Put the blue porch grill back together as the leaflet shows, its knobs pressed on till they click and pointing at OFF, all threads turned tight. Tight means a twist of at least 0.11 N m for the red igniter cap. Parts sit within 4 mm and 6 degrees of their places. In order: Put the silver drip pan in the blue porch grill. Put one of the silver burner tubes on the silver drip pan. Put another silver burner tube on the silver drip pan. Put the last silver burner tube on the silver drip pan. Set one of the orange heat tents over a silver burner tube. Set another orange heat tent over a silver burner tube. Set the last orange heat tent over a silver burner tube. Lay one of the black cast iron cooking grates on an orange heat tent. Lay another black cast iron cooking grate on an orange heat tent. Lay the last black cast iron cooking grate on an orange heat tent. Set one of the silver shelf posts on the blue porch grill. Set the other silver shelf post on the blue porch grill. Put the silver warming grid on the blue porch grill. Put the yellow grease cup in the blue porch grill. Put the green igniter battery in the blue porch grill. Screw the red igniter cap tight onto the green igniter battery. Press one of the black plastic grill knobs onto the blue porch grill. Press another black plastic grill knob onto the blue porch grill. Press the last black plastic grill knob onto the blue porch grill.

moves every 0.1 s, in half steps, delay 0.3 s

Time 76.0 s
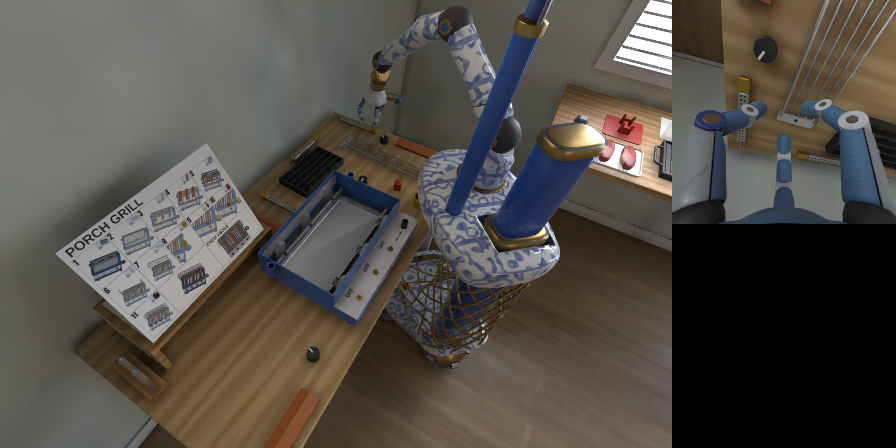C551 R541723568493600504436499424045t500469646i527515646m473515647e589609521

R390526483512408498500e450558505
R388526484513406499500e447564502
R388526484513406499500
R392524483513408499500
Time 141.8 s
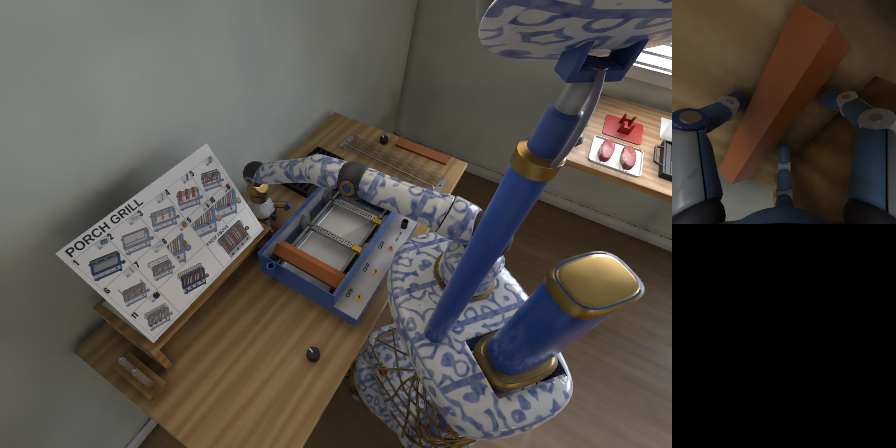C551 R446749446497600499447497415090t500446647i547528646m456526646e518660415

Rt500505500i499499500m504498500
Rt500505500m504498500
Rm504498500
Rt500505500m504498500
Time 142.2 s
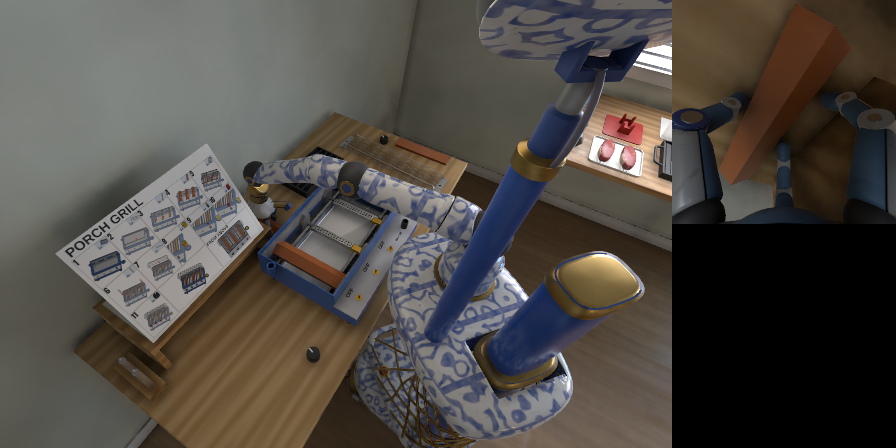C551 R446749446497600499447497415085t500448646i547528646m461522646e518660415

Rm504498500
Rt500505500m504498500
Rt500505500m504497500
Rm504497500
Rt500505500m504497500
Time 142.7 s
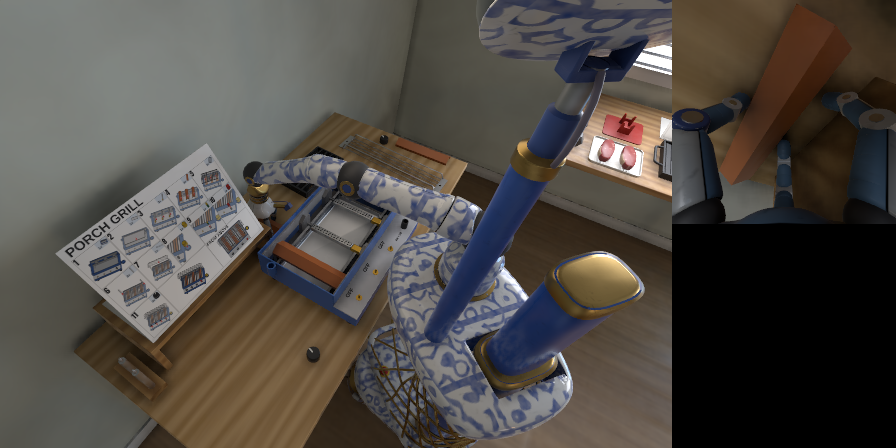C551 R446749446497600499447498415081t500449646i547528646m465520647e518660415

Rt500501500m504498500
Rm505497500
hold
Rt500501500i499499501m505497500
Rm505497500
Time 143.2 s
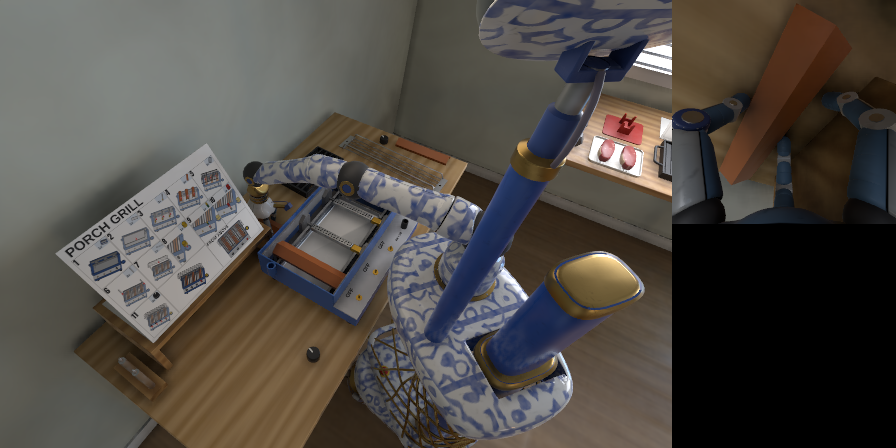C551 R446749446497600499447498415077t500449646i547528646m470518647e518660415

R500510500499500502500t500501500
Rm505496499
Rm506496499
hold
Rm505496500
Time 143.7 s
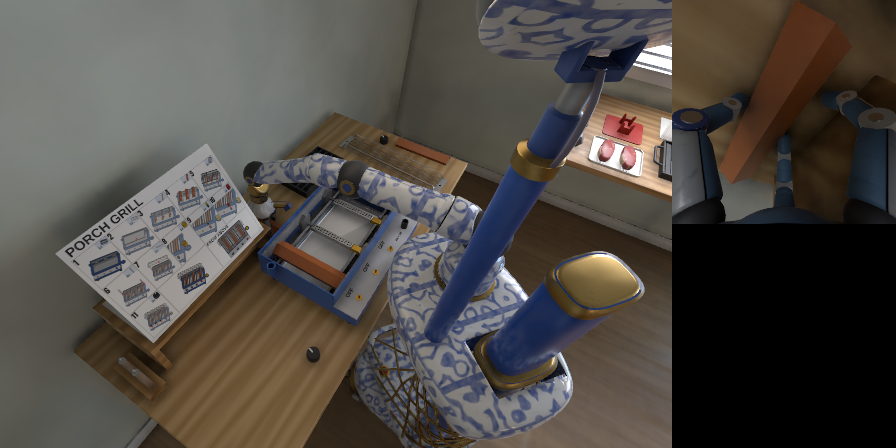C551 R446749446496600499447497415076t500449646i548527646m473516647e518660415

Rm505496500
Rt500503501i496498501m503497499
R502512501t500508500i490495500m508494496
Rt500513499i484492499m513491494
Rt500514499i482490499m513490494
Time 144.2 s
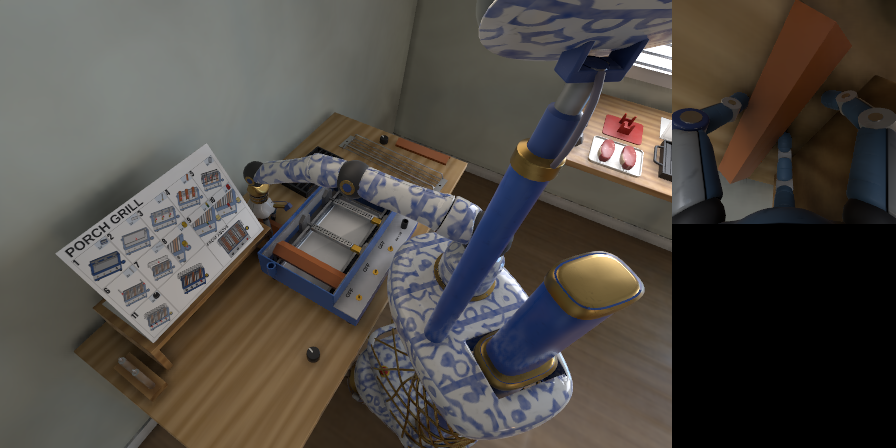C551 R446749446496600499447497415074t500448646i548527646m476515648e519660415

Rt500514499i487492499m511489495
Rt500516498i495496500m510487495
Ri494497499m511488494
hold
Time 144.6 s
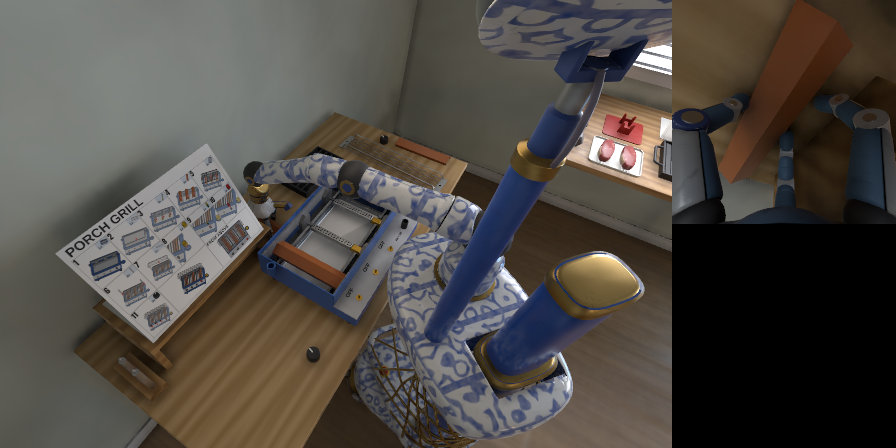C551 R446749446496600499447498415062t500450646i537521645m482515646e518660415

hold
R499500497
R499490497
R500480500
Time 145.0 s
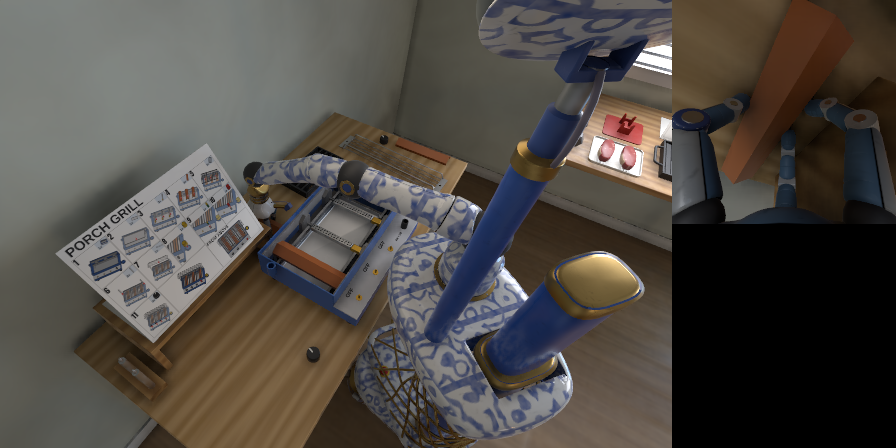C551 R446749446496600500447498415053t500451646i529517644m486516645e518659415

R501474503
R502474501
R500472500
R500478500
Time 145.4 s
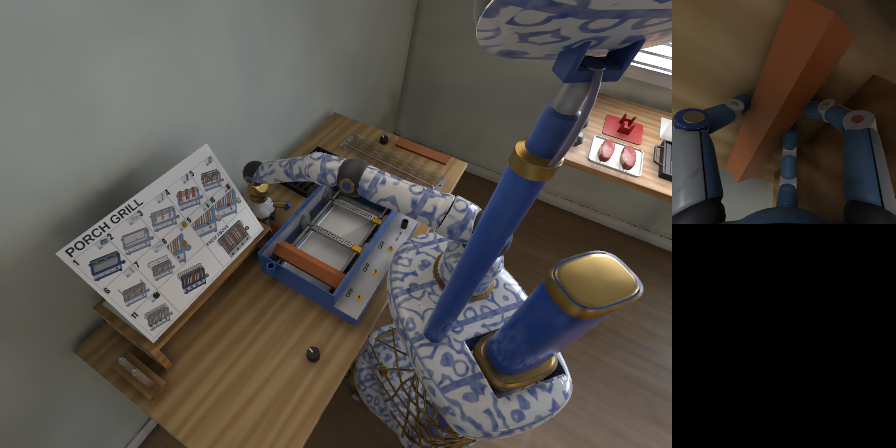C551 R446747446496600499447497415052t500452646i528517644m487517645e519656416

R501490498
hold
hold
hold
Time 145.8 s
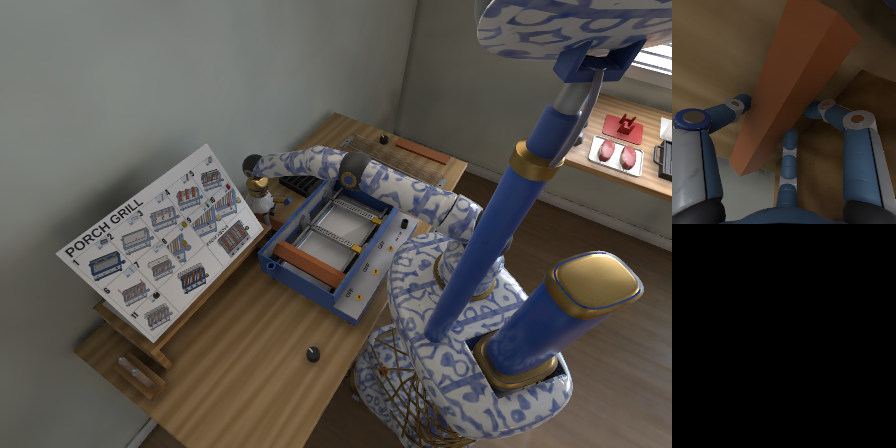C551 R446743446496600499447497415052t500452646i528517644m487517645e519653416

R500498500
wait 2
R500468500
R500434500m507485495
R500410500
R502400501
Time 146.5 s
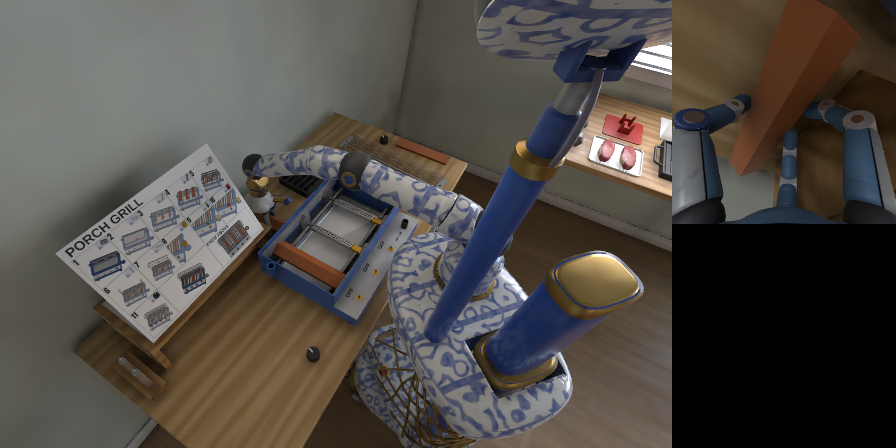C551 R446742446496600499447497415052t500452646i528517644m487517645e520651416

R500394500
R503396499
R512414496502502501500
R525436493
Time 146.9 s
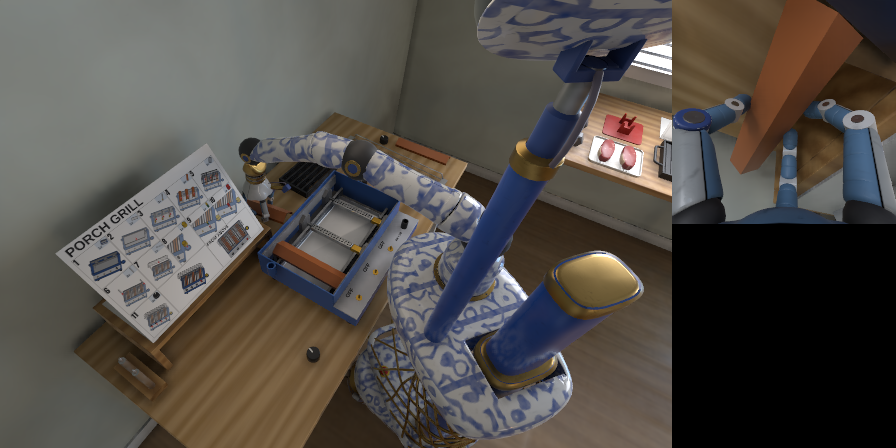C551 R446722446496600499447497415052t500452646i528517644m487517645e522640415

R541464489504502502500
R557486483505504504500
R577496471505504504500
R593496463503502503500e562404470
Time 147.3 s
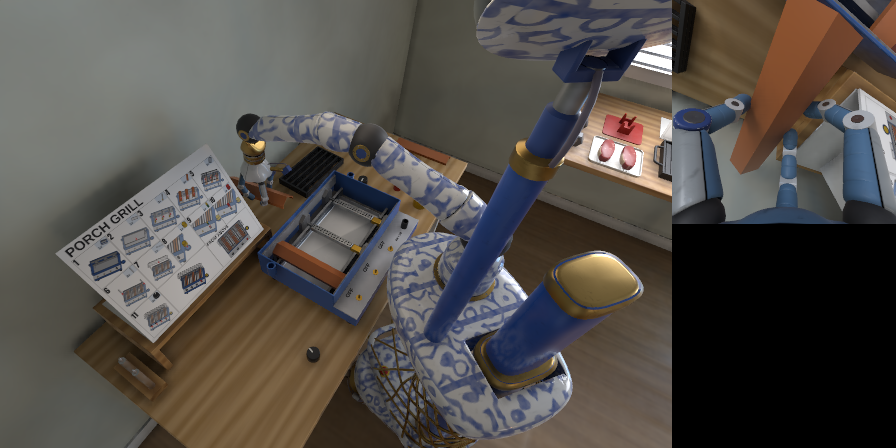C551 R449706445495600500446497416052t500452646i528517644m487517645e528625413

R599496459504502502500
R599496455502502501500m506484494
R597498454502502501500
R595498453502502501500
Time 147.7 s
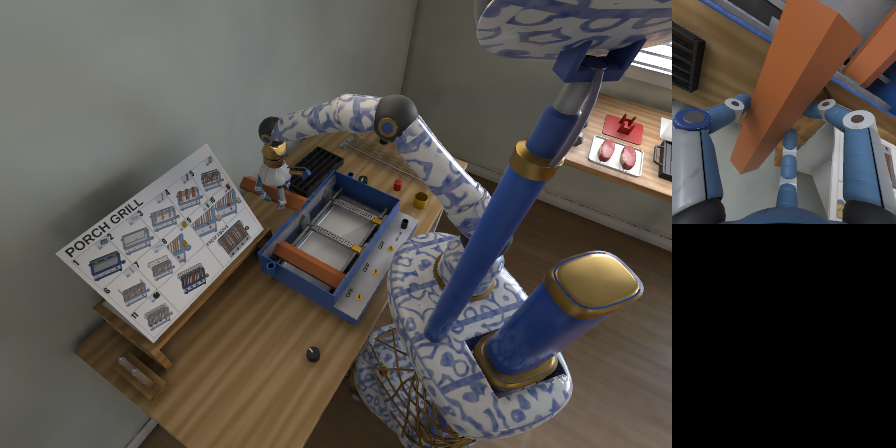C551 R464705440491600504445498417052t500452646i528517644m487517645e538609409

R595498453
R595498453501502498500
R595500453503502499500
R590504455502502501500
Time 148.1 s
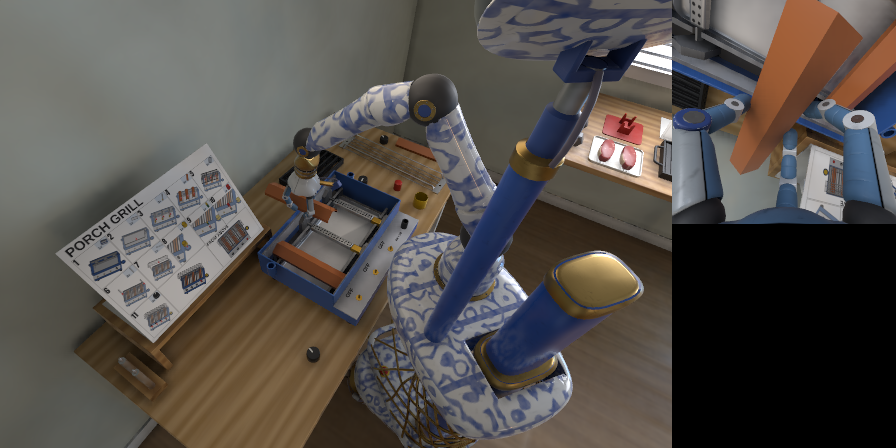C551 R485705430489599506443499418052t500452646i528517644m487517645e552594401

R561522469
R530540486
R509536495
R503518497
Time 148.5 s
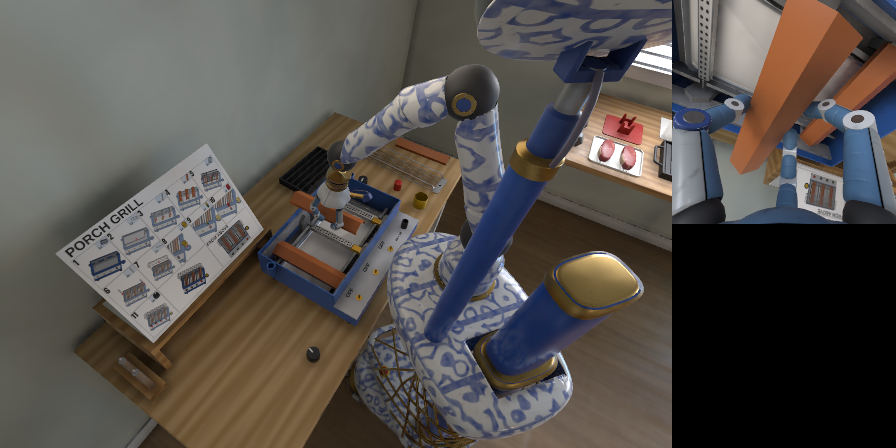C551 R507705420488599509442500419052t500452646i528517644m487517645e566585393

R503504499
hold
hold
hold
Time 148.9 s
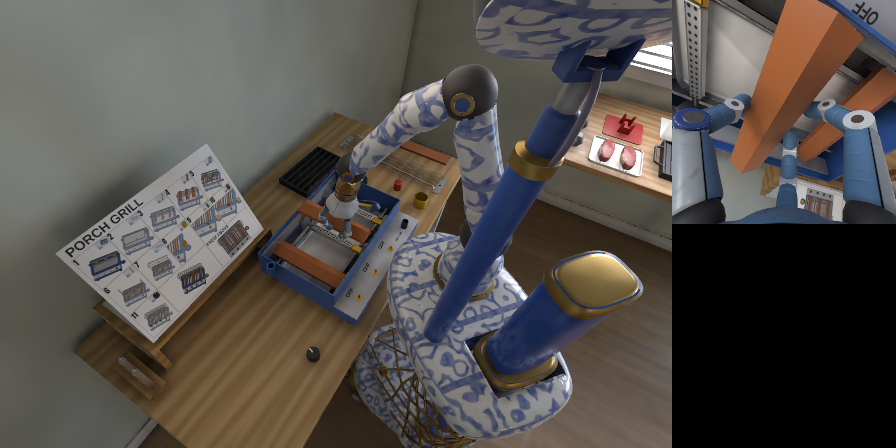C551 R509712419488599508442500419052t500452646i528517644m487517645e563586394

Rm505483495
hold
hold
R498512499504500502500
R497526501506500502500
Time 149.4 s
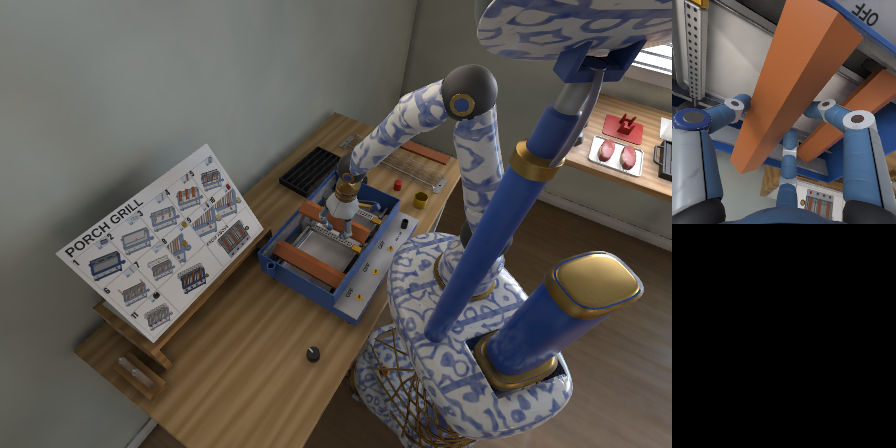C551 R509712419489599508442500419052t500452646i528517644m487517645e563586394

R497534501
R500536500
R502536501
R500536500
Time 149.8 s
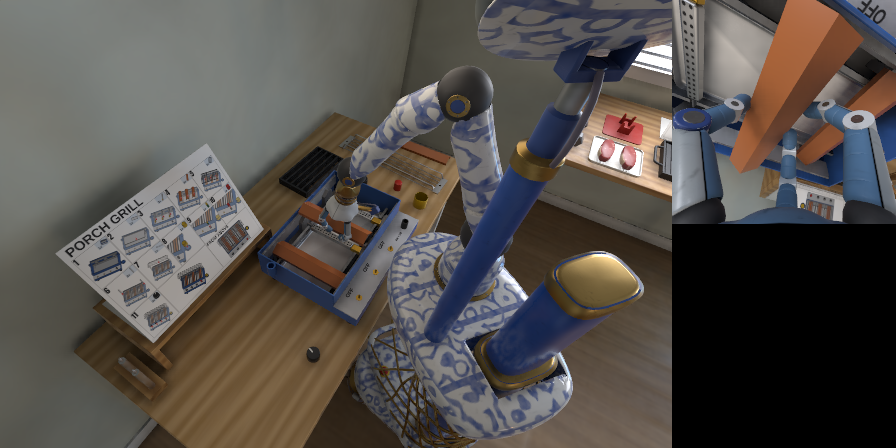C551 R508716419488599510442501419052t500452646i527517644m486517645e559588395

R500536500
R502534501
R501520498
R500506500m508487495
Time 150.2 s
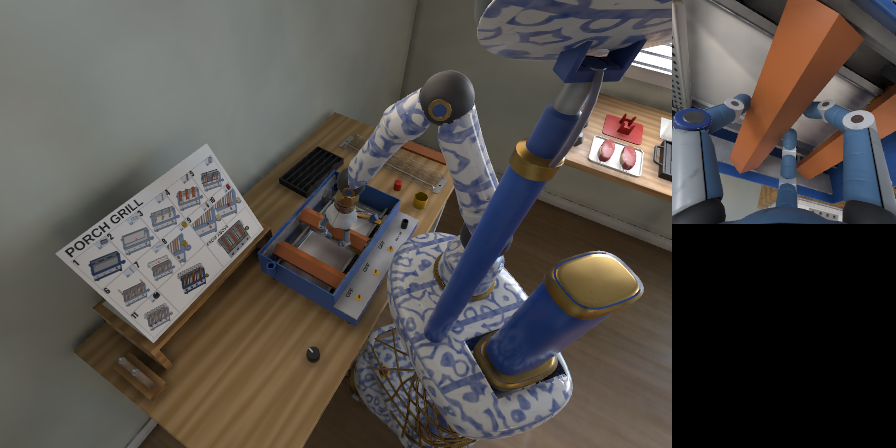C551 R508724419488599510442501419052t500452646i527517644m486517645e552592397

hold
hold
hold
Rt500507500m504494498
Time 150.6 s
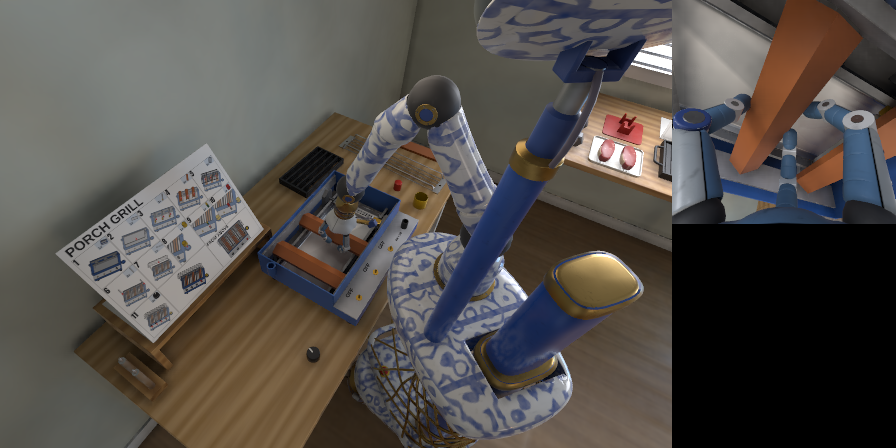C551 R508728419488599510442501419052t500452646i527517644m487517645e550594398

Rt500499500i499500500m499500500
Ri501501500m499500500
Rt500499500i502501500m498500500
Rt500498500i503501500m498500500
Rt500498500i503501500m497501500
Rt500492500i511506502m485504501
Rt500490500i514508502m474507500
Rt500494500m474507501
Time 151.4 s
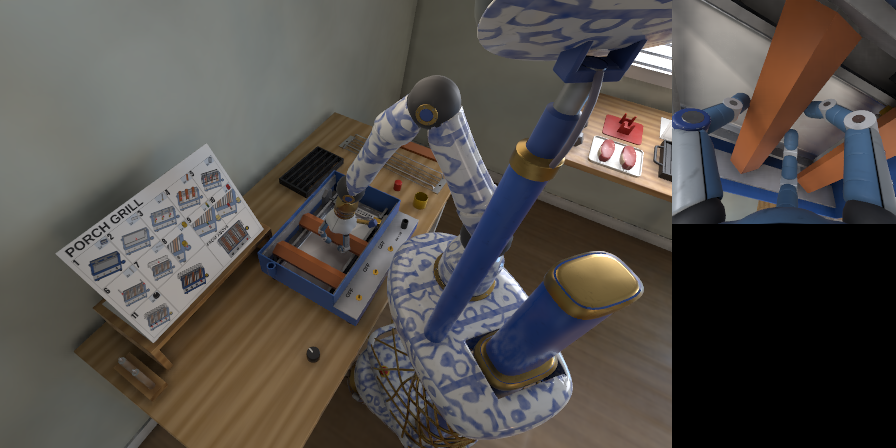C551 R508728419488599510442501419057t500449646i529518644m486519645e550593398

Rt500499500i507504500m482505500
Rt500503500m491502500
Rt500504500
Rt500505500i501500500
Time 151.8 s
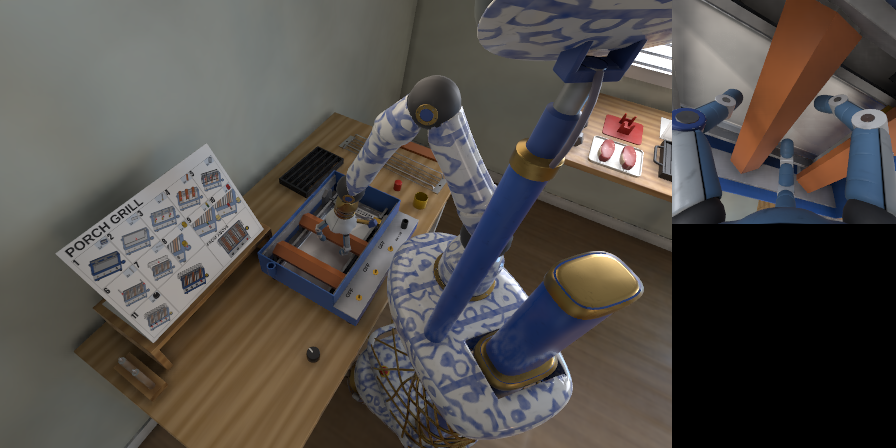C551 R508728419488599510442501419085t500440647i541525646m464524646e550593398

Rt500505500
hold
R502498501
hold
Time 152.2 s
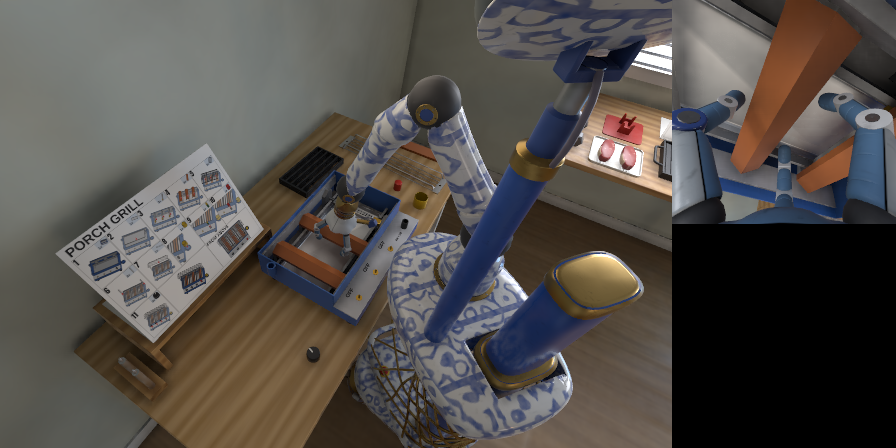C551 R508728419488599510442501419089t500445647i544526646m456526646e550593398

hold
hold
hold
R502468501t500497500i503502500m497501500
